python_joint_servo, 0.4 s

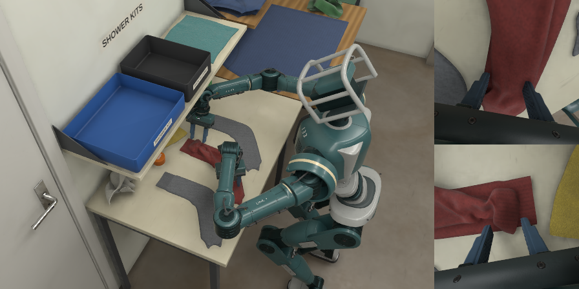R joints 83 7 -78 58 -90 82 -41, 563 37 812, -1 32 -95, 100 1 -1, 46. L joints 86 56 -88 129 -92 90 -164, 345 197 799, -1 0 -100, -83 -55 1, 54. Torso joints 245. Base. Camera -55 1169 2255, 28 -59 -76, -91 -41 -1
right.servo_j([1.441, 0.120, -1.357, 1.019, -1.567, 1.424, -0.709])
right.gripper.move(0.046)
left.servo_j([1.502, 0.984, -1.543, 2.248, -1.608, 1.577, -2.862])
left.gripper.move(0.054)
torso.move(0.245)
base.move(0.000, 0.000, 0.000)

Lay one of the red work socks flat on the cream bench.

right.servo_j([1.427, 0.097, -1.366, 0.983, -1.576, 1.403, -0.717])
